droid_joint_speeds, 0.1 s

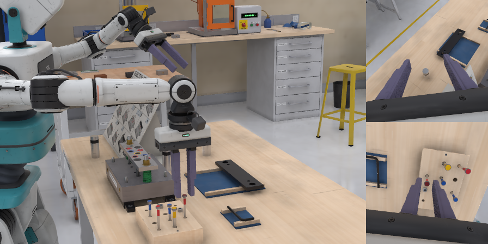R joints 101 49 -105 62 -81 88 -96, 561 -424 110, 0 0 -100, -95 -31 0, 23. L joints 93 61 -65 114 81 -69 -153, 555 192 322, 67 -37 -64, -48 -88 0, 72. Torso joints 376. Base. Camera 557 -1681 636, 0 96 -27, 100 -1 -3

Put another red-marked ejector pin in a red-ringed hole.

[0.00, -0.01, 0.00, 0.02, -0.01, 0.00, 0.03, 1.00, 0.00, 0.00, 0.00, 0.00, 0.00, 0.00, 0.00, 0.44, 0.000, 0.000, 0.000, 0.00]
